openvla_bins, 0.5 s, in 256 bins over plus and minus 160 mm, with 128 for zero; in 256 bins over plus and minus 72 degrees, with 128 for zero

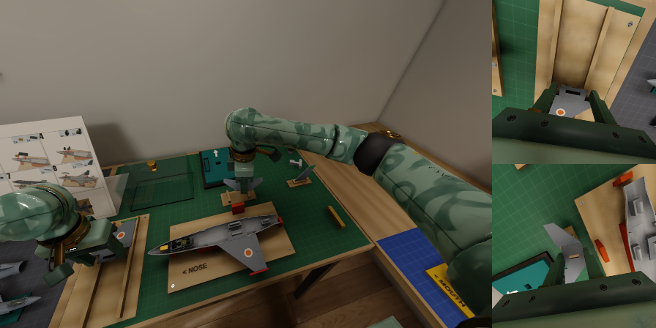R -7 65 541, -1 73 68, 5 68 -73, 35. L -344 228 426, 1 73 68, -96 19 -20, 60. Base. Camera 1288, 0 -73 -68

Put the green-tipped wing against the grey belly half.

170 122 118 128 171 169 73 128 130 130 128 127 129 102 128 128 128
